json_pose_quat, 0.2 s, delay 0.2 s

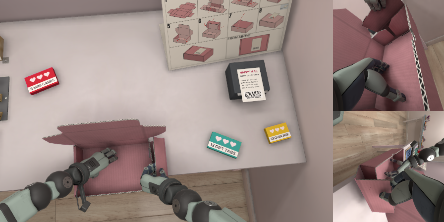R 507 -102 909, 58 -12 -81, -3 98 -17, 0, tips 12 24 104, 17 34 102, 3 36 104, -10 39 103. L 540 67 813, 2 -1 -100, -64 77 -2, 79, tips 12 6 104, 18 -85 105, 3 -86 105, -11 -85 103. Base. Camera 453 -122 1785, 26 -2 -97, -6 -100 1
{"right": {"position": [0.507, -0.102, 0.909], "rotation": [0.302, -0.042, 0.949, -0.076], "gripper": 0.000, "thumb": [0.012, 0.024, 0.104], "index": [0.017, 0.034, 0.102], "middle": [0.003, 0.036, 0.104], "ring": [-0.010, 0.039, 0.103]}, "left": {"position": [0.540, 0.067, 0.813], "rotation": [0.007, -0.340, 0.941, -0.006], "gripper": 0.079, "thumb": [0.012, 0.006, 0.104], "index": [0.018, -0.085, 0.105], "middle": [0.003, -0.086, 0.105], "ring": [-0.011, -0.085, 0.103]}, "base": [0.000, 0.000, 0.000]}

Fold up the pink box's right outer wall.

{"right": {"position": [0.508, -0.080, 0.917], "rotation": [0.301, -0.043, 0.950, -0.075], "thumb": [0.013, 0.027, 0.103], "middle": [0.003, 0.035, 0.104], "ring": [-0.010, 0.038, 0.103]}, "left": {"position": [0.537, 0.071, 0.802], "rotation": [0.001, -0.338, 0.941, 0.001], "gripper": 0.078, "thumb": [0.013, 0.005, 0.105], "middle": [0.003, -0.086, 0.106]}}
